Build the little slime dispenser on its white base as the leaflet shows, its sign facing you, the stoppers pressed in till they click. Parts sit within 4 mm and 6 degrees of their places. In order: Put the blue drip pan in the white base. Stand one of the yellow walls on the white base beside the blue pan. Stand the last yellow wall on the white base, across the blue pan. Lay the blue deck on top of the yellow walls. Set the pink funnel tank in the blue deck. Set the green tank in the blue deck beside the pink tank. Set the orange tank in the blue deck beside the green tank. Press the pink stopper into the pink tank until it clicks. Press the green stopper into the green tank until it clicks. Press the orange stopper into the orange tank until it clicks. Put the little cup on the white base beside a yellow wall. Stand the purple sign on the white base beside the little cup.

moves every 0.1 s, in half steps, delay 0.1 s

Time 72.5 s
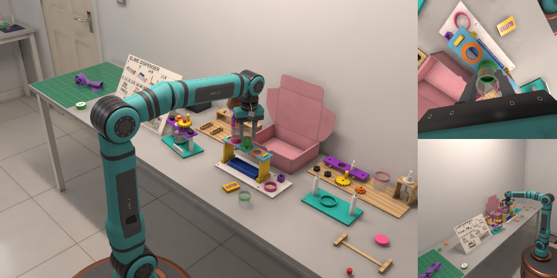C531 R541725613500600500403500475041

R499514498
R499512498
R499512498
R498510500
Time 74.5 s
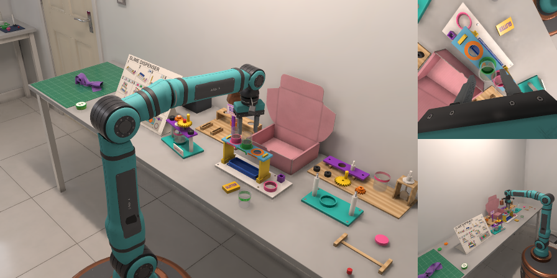C531 R541717614500600501404500473054

R490416599500450500500
R486444628500434500500
R485474650500424500500
R483496659500420500504
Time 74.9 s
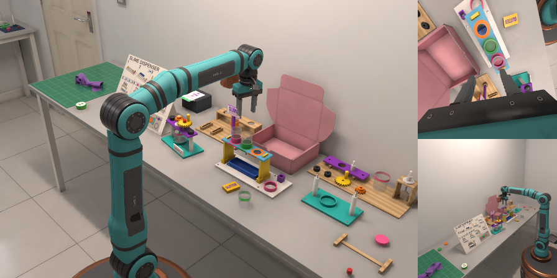C531 R540704629500600500415500448054

R483508663500418500500
R481514661500418500500
R483516662500416500500
R482520660501418502500
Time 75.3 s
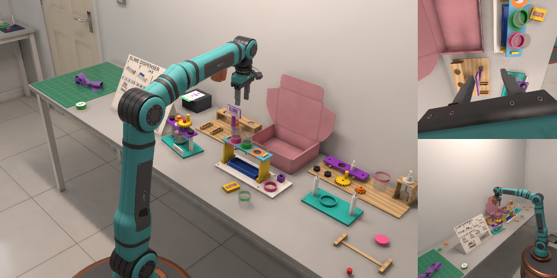C531 R538705656500600499447500415058

R483532660501418502500
R484550653501422502500
R485578635502432499500
R488598607502446500500
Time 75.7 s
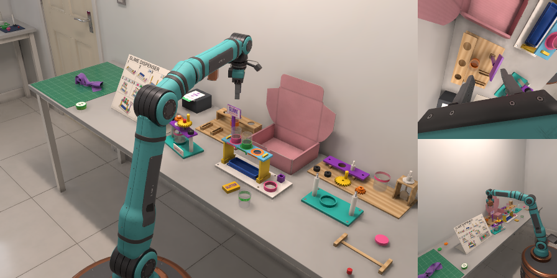C531 R535711682500600499490499401058

R492604571502464500500
R495594538502478500500
R497574516
R500554504
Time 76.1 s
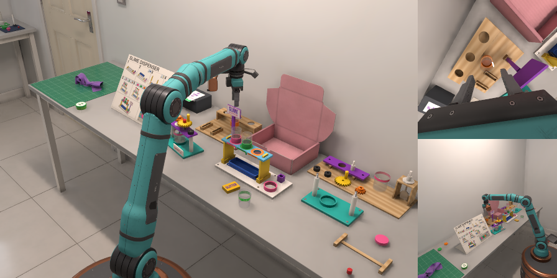C531 R534728694500600500511500401058

R500532500
R500518498500500500500
hold
hold
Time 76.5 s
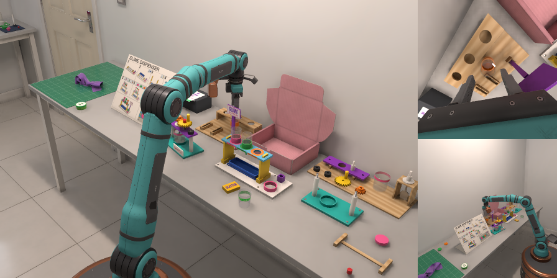C531 R534733694500600500512500401058

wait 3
R500496496
hold
R503496494
hold
hold
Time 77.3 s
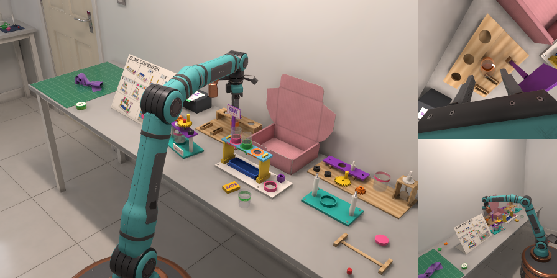C531 R534734694500600500512500401058

hold
R500518496
R500538496
R500558496
